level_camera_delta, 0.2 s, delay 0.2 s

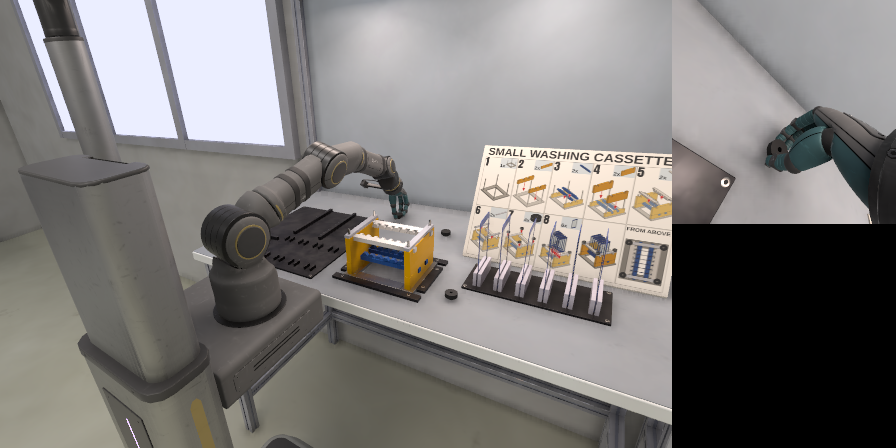R 171 493 1182, 0 100 0, 65 0 76, 20, tips 14 24 106, 17 57 106, 3 55 105. Base. Camera 502, -3 40 92, 100 8 0

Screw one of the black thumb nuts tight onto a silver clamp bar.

R500465500500500500485t500516496i500487496m500494498 B500500500
